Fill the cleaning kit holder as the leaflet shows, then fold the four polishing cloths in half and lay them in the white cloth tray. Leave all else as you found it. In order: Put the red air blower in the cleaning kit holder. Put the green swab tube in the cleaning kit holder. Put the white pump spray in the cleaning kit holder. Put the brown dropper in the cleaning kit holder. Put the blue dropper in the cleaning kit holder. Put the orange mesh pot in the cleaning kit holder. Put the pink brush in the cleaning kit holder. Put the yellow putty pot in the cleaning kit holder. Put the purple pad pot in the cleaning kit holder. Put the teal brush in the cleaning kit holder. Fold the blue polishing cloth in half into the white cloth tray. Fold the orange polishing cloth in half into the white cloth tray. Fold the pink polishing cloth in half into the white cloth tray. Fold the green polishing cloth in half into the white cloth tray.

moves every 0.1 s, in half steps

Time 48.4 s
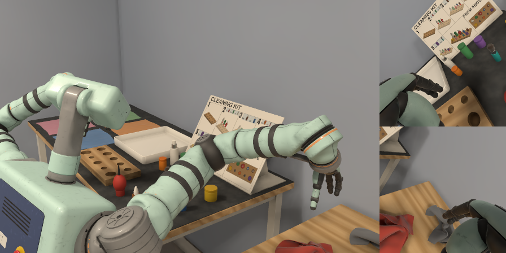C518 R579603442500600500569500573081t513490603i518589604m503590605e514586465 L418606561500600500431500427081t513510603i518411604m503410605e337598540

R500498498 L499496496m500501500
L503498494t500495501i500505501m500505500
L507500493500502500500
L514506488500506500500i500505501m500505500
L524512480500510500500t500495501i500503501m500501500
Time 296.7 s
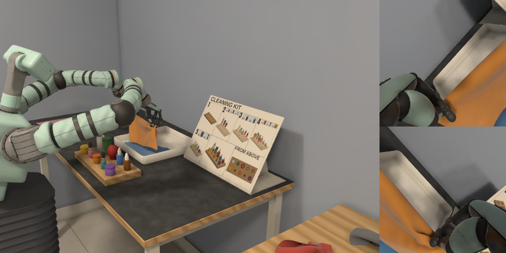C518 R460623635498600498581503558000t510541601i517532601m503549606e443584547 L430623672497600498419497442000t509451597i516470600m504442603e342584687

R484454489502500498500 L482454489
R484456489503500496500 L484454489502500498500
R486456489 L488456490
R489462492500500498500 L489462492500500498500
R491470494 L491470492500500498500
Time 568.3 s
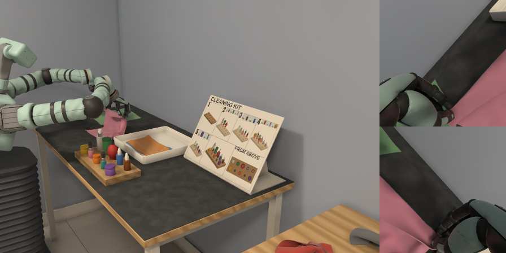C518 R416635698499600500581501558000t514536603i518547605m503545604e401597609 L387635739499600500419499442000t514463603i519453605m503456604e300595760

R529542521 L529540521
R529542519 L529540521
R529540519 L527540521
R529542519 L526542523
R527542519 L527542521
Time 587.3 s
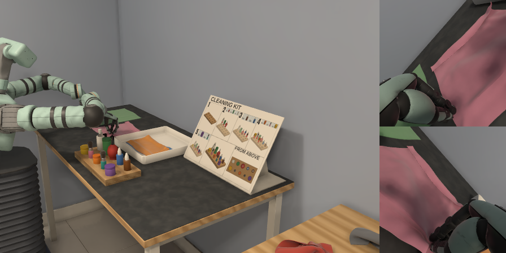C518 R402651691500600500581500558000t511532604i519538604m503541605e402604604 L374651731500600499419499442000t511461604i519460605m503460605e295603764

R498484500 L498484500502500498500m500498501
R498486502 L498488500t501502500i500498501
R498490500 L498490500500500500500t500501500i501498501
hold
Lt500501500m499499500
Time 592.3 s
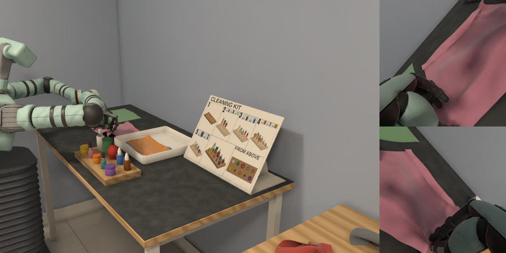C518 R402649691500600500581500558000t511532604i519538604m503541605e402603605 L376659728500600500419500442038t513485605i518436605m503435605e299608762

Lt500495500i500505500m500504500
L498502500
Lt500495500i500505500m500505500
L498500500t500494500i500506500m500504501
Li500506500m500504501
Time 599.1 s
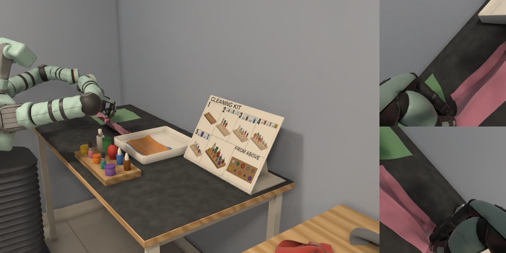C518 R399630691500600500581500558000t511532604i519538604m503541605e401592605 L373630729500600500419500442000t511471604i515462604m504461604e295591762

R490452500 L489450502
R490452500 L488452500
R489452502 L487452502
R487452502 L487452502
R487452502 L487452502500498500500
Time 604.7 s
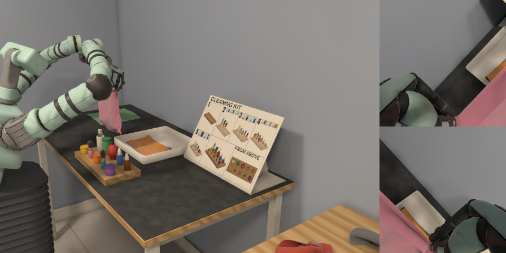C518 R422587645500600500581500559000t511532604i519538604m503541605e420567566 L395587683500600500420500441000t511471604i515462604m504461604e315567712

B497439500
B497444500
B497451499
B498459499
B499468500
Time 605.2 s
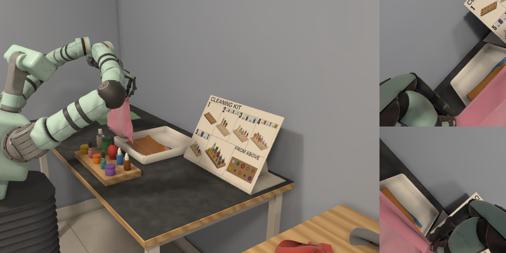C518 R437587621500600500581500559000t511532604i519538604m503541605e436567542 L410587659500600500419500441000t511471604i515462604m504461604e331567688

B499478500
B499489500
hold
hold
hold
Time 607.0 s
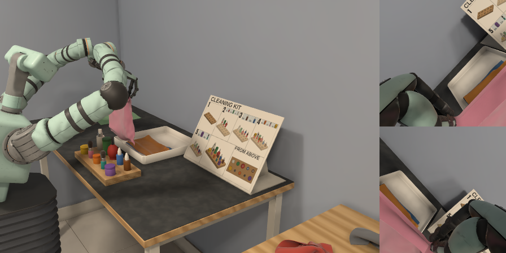C518 R439587619500600499581500559000t511532604i519538604m503541605e440567537 L411587656500600500419500441000t511471604i515462604m504461604e334567683

R490508498 L490508500500502500500
R490514498 L488514500
R490518500 L488520500
R492522499 L492522501
R496526497 L496524499
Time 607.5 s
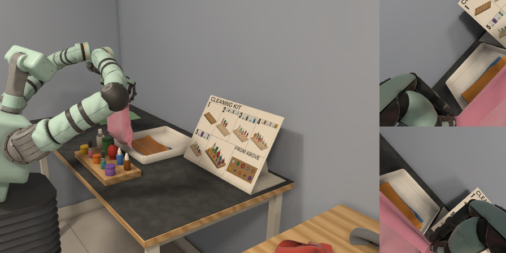C518 R437592619500600499581500559000t511532604i519538604m503541605e441569536 L409592657500600500419500441000t511471604i515462604m504461604e331569685

R498526498 L498526498
R498524498 L498524500
R498524498 L498524500
R498526500 L498526498
R498526500 L498526498
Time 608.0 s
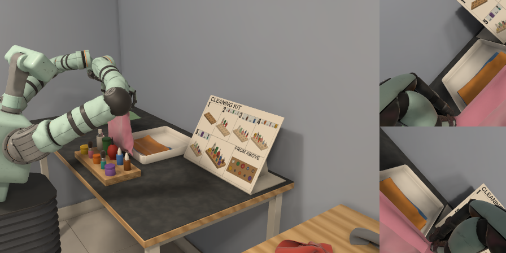C518 R437600619500600500581500559000t511532604i519538604m503541605e442572536 L409600657500600500419500441000t511471604i515462604m504461604e331573687

R498524498 L498524500
R498522498 L498522500
R496522497 L498522498
R498518498 L498518498
R498514498 L498512500
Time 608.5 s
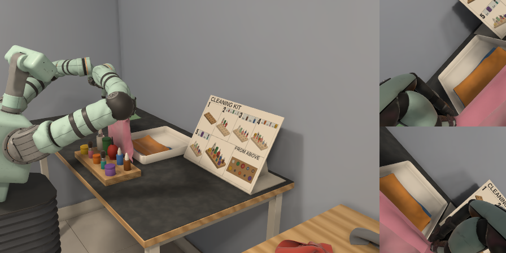C518 R437608619500600500581500559000t511532604i519538604m503541605e444575535 L409608657500600500419500441000t511471604i515462604m504461604e332576688

R498508498 L498508500
R498502500 L498504498
hold
R498498498
hold
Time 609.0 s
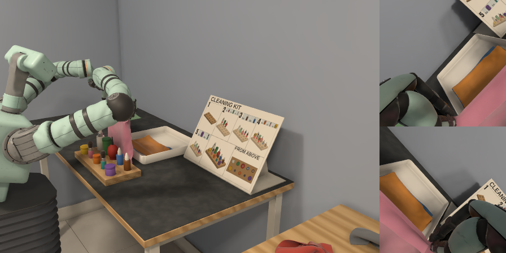C518 R437609619500600499581500559000t511532604i519538604m503541605e444576535 L409609657500600500419500441000t511471604i515462604m504461604e332577689

hold
hold
L496498499
hold
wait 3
R500496500 L502496500
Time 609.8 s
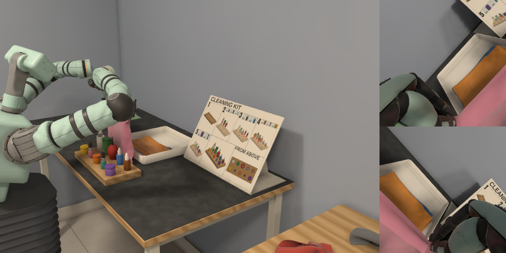C518 R437609619500600499581500559000t511532604i519538604m503541605e444576535 L409609657500600500419500441000t511471604i515462604m504461604e331577689

R504498503 L506498503
R509500506502500498500 L509500506
R515500509 L514500511502500498500
R520502514 L520500514
R524502516 L524502516500500498500
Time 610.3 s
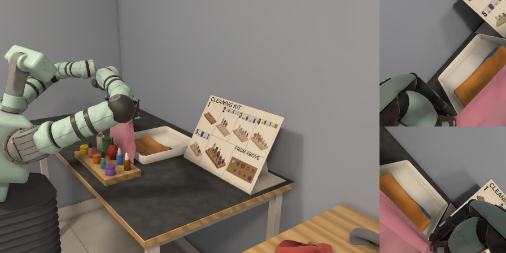C518 R440610621500600500581499559000t511532604i519538604m503541605e445578537 L413610659500600501419501441000t511471604i515462604m504461604e334578689

R525502519502500498500 L525504519501500496500
R527504519 L525502519
R527502519503500496500 L527502519502500498500
R526502517 L527504519502502498500
R526506517502500498500 L525506519503502496500
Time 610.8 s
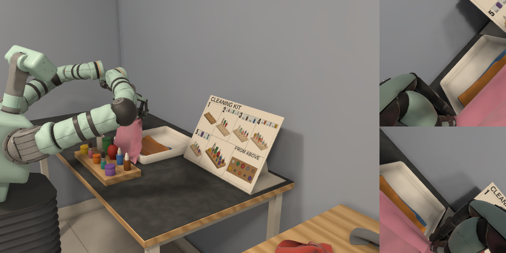C518 R448612627502600501581498559000t511532604i519538604m503541605e446582540 L421612665502600501419502442000t511471604i515462604m504461604e337582688

R525506519 L525506519503500496500
R525508519503500496500 L525508519
R526510517 L525508519503500496500
R526510517503500496500 L526510517
R524512516503500496500 L524512516503500496500
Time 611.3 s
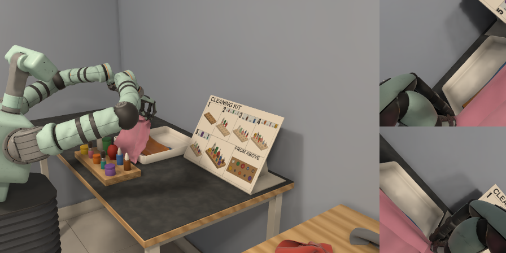C518 R456615632504600503581495559000t511532604i519538604m503541605e446586544 L429615671504600503419505442000t511471604i515462604m504461604e342586688

R522514516503500496500 L524514516503500496500
R522514516503500496500 L524514516503500496500
R524514516503500496500 L522512516
R524512516503500496500 L524512516503500496500
R524514516503500496500 L523514518
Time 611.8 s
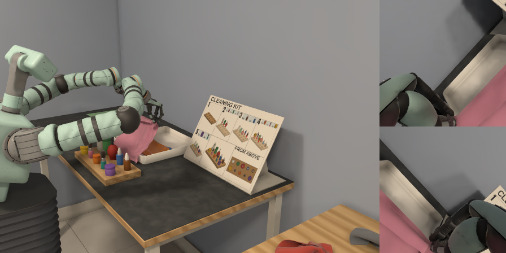C518 R463620638506600505581492558000t511532604i519538604m503541605e447591548 L436619676506600505419508442000t511471604i515462604m504461604e345591687

R524514516503500496500 L521514518503500496500
R522514516503500496500 L524514516503500494500
R520516516503500496500 L522516516
R522516514503500496500 L522516516503500496500
R522518514505500497500 L522516516503500494500
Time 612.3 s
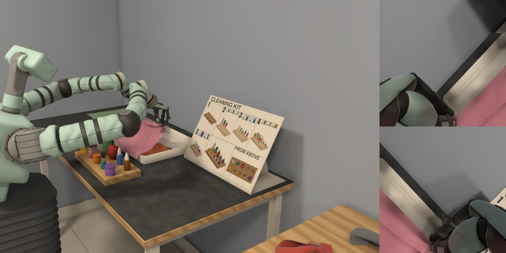C518 R470625643509599506580489558000t511532604i519538604m503541605e447595551 L444625681509599507419511442000t511471604i515462604m504461604e349595686

R520518514505500495500 L520518514503500494500
R520518514503500494500 L520520514503500496500
R520520516503500496500 L520520516503500496500
R520520514503500496500 L520520514505500495500
R518520513503500494500 L518520513505500495500
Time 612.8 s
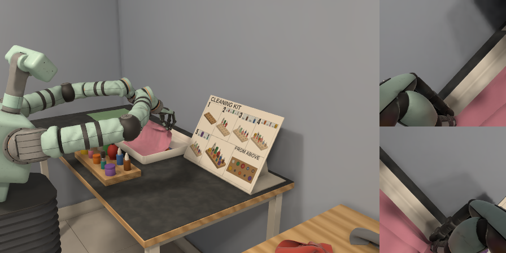C518 R477631647512599509580485558000t511532604i519538604m503541605e446600555 L450631686513599509420516442000t511471604i515462604m504461604e352600684

R518520513505500495500 L518518513503500494500
R520518514505500495500 L520520514503500494500
R518520513503500494500 L520520516
R518520513503500496500 L518520513503500496500
R518518513503500496500 L518520513505500495500
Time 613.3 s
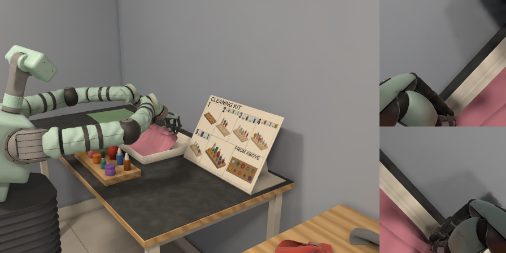C518 R483638652516598512579480558000t511532604i519538604m503541605e445605559 L456638690516598512420520443000t511471604i515462604m504461604e356604681

R518518513505500497500 L518520513503500494500
R518520513505500495500 L518518513503500496500
R514516511 L514516511503500496500
R511512506 L511512508503500496500
R506506503500500498500 L505506505
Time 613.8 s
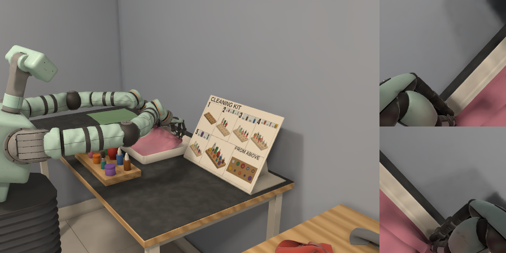C518 R488643656518597514579477557000t511532604i519538604m503541605e443608563 L462643694519597514421524443000t511471604i515462604m504461604e359608678

R502502500 L502502502
R500498500502500498500
L498498498500500498500
hold
hold
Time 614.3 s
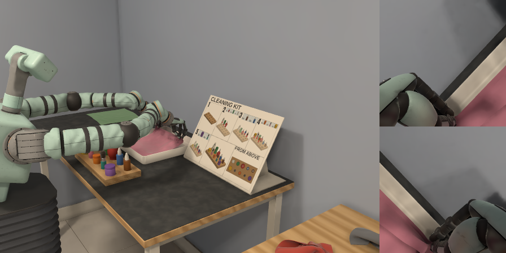C518 R489644656519597515579475557000t511532604i519538604m503541605e443609563 L462644695520597514421525444000t511471604i515462604m504461604e360609678

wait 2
R496496497 L496496497
R497496495
R497496495 L496496497
hold
L496496497
hold
R496494497 L494494497
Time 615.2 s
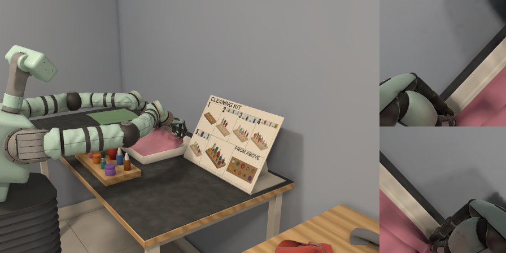C518 R489644656519597515579476557000t511532604i519538604m503541605e443609563 L462644694520597514421525444000t511471604i515462604m504461604e360609678

R495492495498500502500 L494492497500500502500
R491486492495500503500 L491486494497500506500
R485480491495500505500 L488480490495500507500
R482474487494500509500 L482474487495500507500
R479472482492500511500 L476472486494498511500
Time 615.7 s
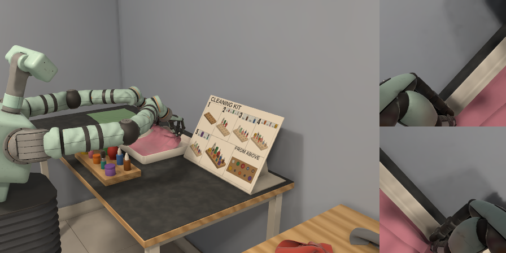C518 R486640654514598510580483558000t511532604i519538604m503541605e443606562 L459640692514598511420518443000t511471604i515462604m504461604e359606679

R473474481490500512500 L473474483491498515500
R471480481487500516500 L471478481489500516500
R469484478487500516500 L469482478487500516500
R469484478489500516500 L469486480487500516500
R469488478489500516500 L467488480487500516500
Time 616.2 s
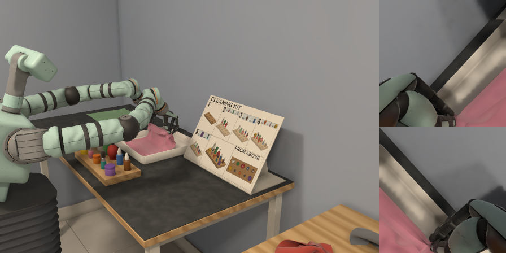C518 R478636648500600500581500559000t511532604i519538604m503541605e444602561 L451636687500600500419500441000t511471604i515462604m504462604e358602679

R467494478487502516500 L467494478489500518500
R468502476487502516500 L469502478489500516500
R470508476489500516500 L469508478489500516500
R471514479489500516500 L471514479487500516500
R473516479489500516500 L473516481487500514500
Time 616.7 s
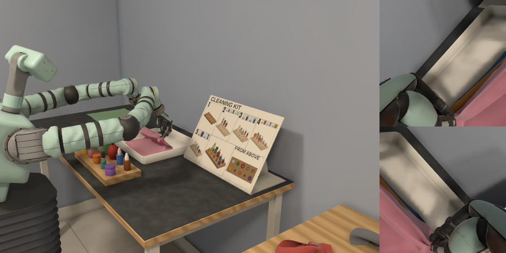C518 R469638642485598489580519557000t511532604i519538604m503541605e444601560 L443639681484598489421481442000t511471604i515462604m504462604e357602680

R473518481489500514500 L473518481490500512500
R473522481492500511500 L473522481492500511500
R475524481492500509500 L474524483494500511500
R477526482492500509500 L476524484494500509500
R478528484494500509500 L476526484495500507500
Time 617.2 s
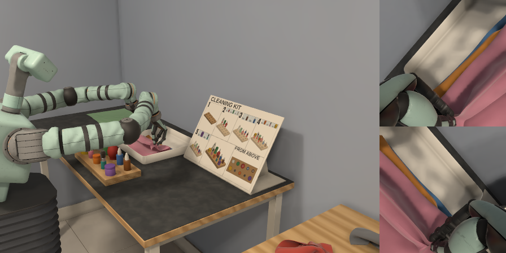C518 R462646637475595482577531555000t511532604i519538604m503541605e445604558 L436646676475595482423470444000t511471604i515462604m504462604e355604682

R480526484497500508500 L478528486495500507500
R482526487497500504500 L482526487497500506500
R486524489498500502500 L486522489
R489516492 L489518492
R493510493 L493510495
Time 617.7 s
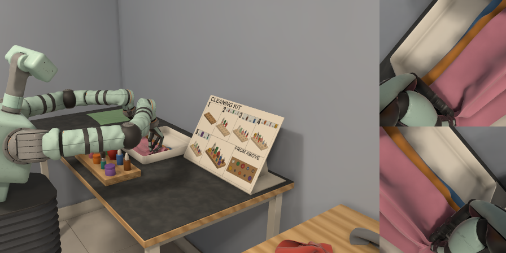C518 R459653635472594480577534554000t511532604i519538604m503541605e446607556 L432653674472594481424466445000t511471604i515462604m504462603e353607684

R497504495 L496504497
hold
hold
hold
R500494500 L498494500
R502488500 L502488502
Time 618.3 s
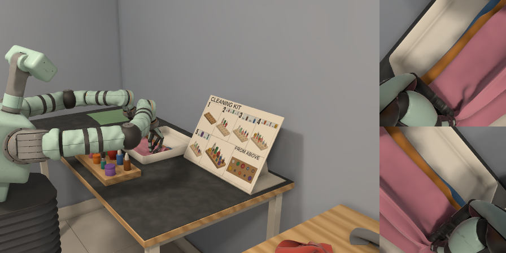C518 R459653635472594480577534554000t511532604i519538604m503541605e446608555 L432653674472594480424466445000t511471604i515462604m504462603e353608684

R504482503502498498500 L505482505500500498500
R507476505503500496500 L507476505503500496500
R511470506503500494500 L509470508503500494500
R513464508505500495500 L512464510503500494500
R514460511505500495500 L514462511503500494500
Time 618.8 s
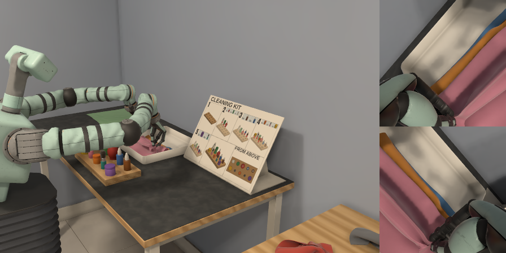C518 R462646637476595483577530556000t511532604i519538604m503541605e446605557 L436646676476595482423470444000t511471604i515462604m504462603e354605683

R516462511505500493500 L514462511505500493500
R516464511505498493500 L516462513505502493500
R518464513505498493500 L518464513505500495500
R522472516506500491500 L522472516505500493500
R526480517508500489500 L525480519508500489500
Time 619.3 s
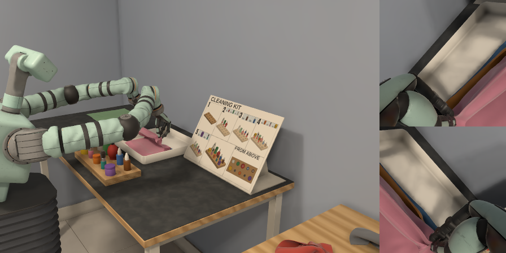C518 R468638642483598487579521558000t511532604i519538604m503541605e444601560 L442638681482597487421478443000t511471604i515462604m504462603e357601680

R527484519508500489500 L527484521508500487500
R529486521508500489500 L527486521508500487500
R529488521508500489500 L527488519508500489500
R527490519508500489500 L527490519508500489500
R524490516508500489500 L524490516508500491500
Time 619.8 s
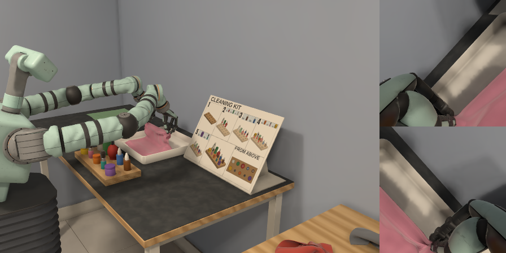C518 R477635648492600494580510559000t511532604i519538604m503541605e442601565 L451635687492599494419490442000t511470604i515462604m504462603e361601677

R514488511 L514488511505500495500
R493488495497500504500 L493488495498500502500
R475490479492500511500 L473490481492500511500
R466494474490500512500 L466494476489500514500
R466502474489500514500 L466500476489500514500e498494502
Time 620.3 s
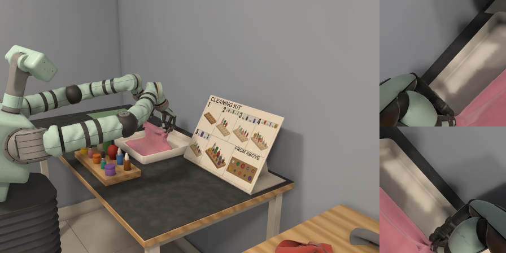C518 R473634645486598489579518558000t511532604i519538604m503541605e442600565 L447634684485598489420481442000t511470604i515462604m504462603e361600676

R468510476492500513500 L468510476492500513500
R470516476492500511500e506502489 L469516478494500509500
R470520476492500509500 L469520478495500507500
R471518479495500507500 L471518481493500507500
R476514484497500508500 L474516483495500507500
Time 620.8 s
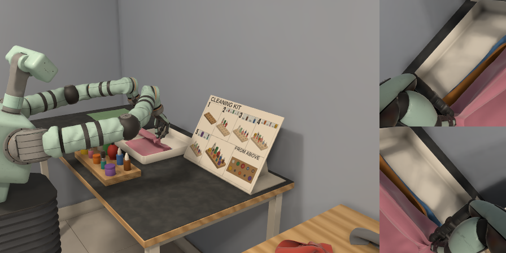C518 R465639640478596484578527557000t511532604i519538604m503541605e444601560 L439639679478596483422472444000t511470604i515462604m504462603e357601680

R480512484497500506500 L480512486497500506500
R486510487495500503500 L486508489497500504500
R491504492 L491504494497500504500
R494500497500500502500 L494500497
hold
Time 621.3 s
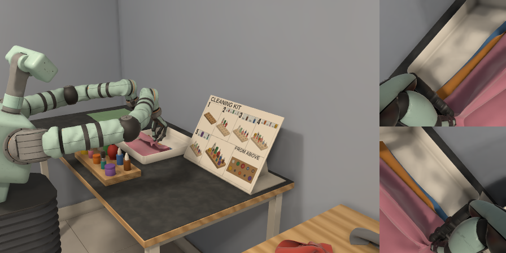C518 R463641638475595482577531556000t511532604i519538604m503541605e445602558 L437641677475595482423469444000t511470604i515462604m504462603e356602682

R498496498
hold
hold
R500494500 L500494502
R504492503500500498500 L504492503500500498500
R509488506503500494500 L509490506503502494500
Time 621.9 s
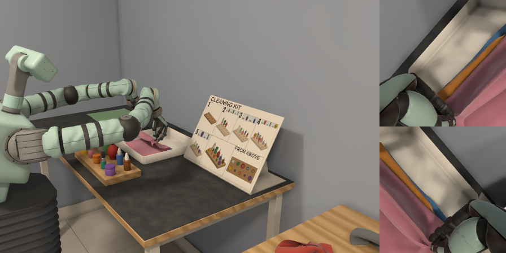C518 R464641639476595482577530556000t511532604i519538604m503541605e445602559 L438641678476595482423470444000t511470604i515462604m504462603e356602681

R515486509505500493500 L512486510505502493500
R520482512505500493500 L518482513505500493500
R524480514505502493500 L522480516506500491500
R524482516508502491500 L521480518508500491500
R522482516508500491500 L522480516508500491500
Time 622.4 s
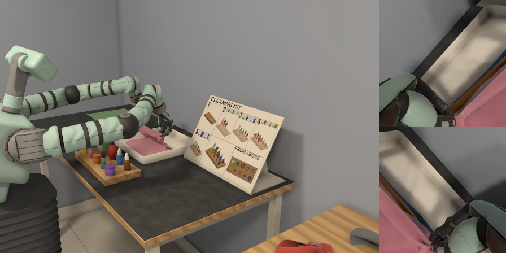C518 R471637643482598488579521557000t511532604i519538604m503541605e443601562 L444636682483598487420478443000t511470604i515462604m504462603e359601679

R524484516506500489500 L522484516508500489500
R526488517508500489500 L523490518508500489500
R526496517508500489500 L525496519508500489500
R526500517508500487500 L526500517508500487500
R524502516508500487500 L524500516508500487500
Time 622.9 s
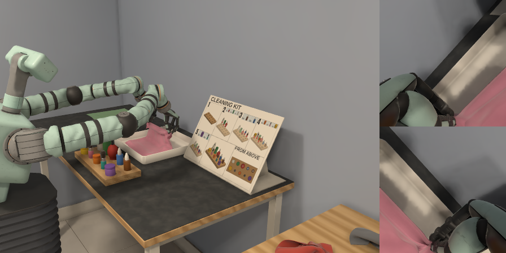C518 R479635649492600494581509558000t511532604i519538604m503541605e441601566 L452636688493600494419491442000t511470604i515462604m504462603e362601676

R520502514508500489500 L518500513508500489500
R502500500500500500500 L500500502500500500500
R482500487492500511500 L482500487492500511500
R473498479489500516500 L473498481489500516500
R471500479489500516500 L469498478487500516500
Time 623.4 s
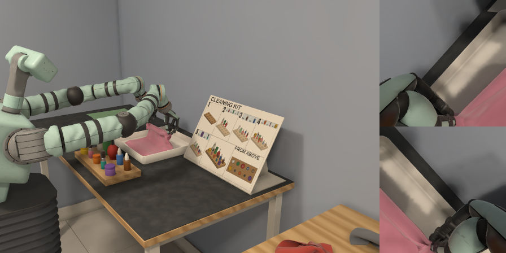C518 R477636648486599490580517558000t511532604i519538604m503541605e440601568 L450636687487599490420483443000t511470604i515462604m504462603e363601674

R471504479489500516500 L469504478489500516500
R471508479489500514500 L471510481489500516500
R473514479490500512500 L473514481489500514500
R475518481490500512500 L475518481492500513500
R477518482490500512500 L476520484492500511500
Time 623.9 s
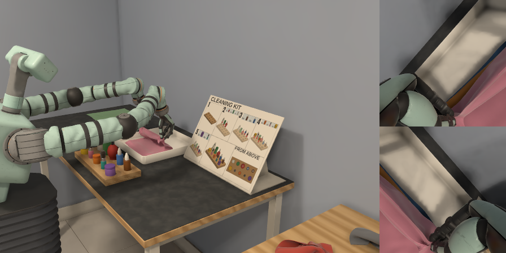C518 R470641642474595481577532555000t511532604i519538604m503541605e441602567 L443641681474595481423467445000t511470604i515462604m504462603e362603675

R477520482492500513500 L476522484492500511500
R478524484t503513496 L478522486495500507500
R482526487 L482526489
R493528493500500498500 L491528494502500498500
R502528500503500494500m501495498 L500528500505500495500
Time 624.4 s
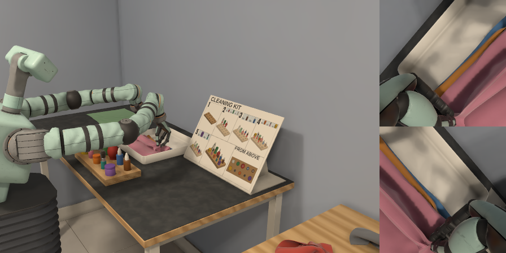C518 R466649640471593479576536554000t511532604i519538604m503542605e443607564 L440649679471593479424464445000t511470604i515462604m504462603e360607678

R506526503506500491500 L505524505506500491500e498514502
R508520503508500491500t503513495 L507518505506500489500
R506510503507500493500 L506512503506500491500
R502506500505500495500 L502506502503500494500
hold
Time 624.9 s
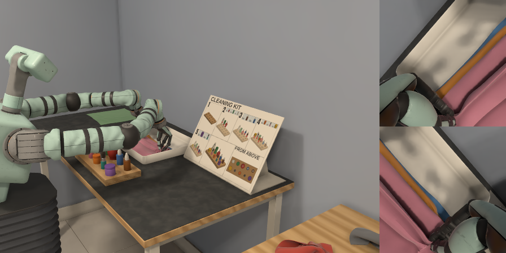C518 R468654641477596484578528556000t511532604i519538604m504542605e443610562 L442654681478596483422472444000t511470604i515462604m504462603e358610679

R500498498
hold
hold
R494496497 L496498497
R493496495 L493496495
R491496492498500500500 L489496492
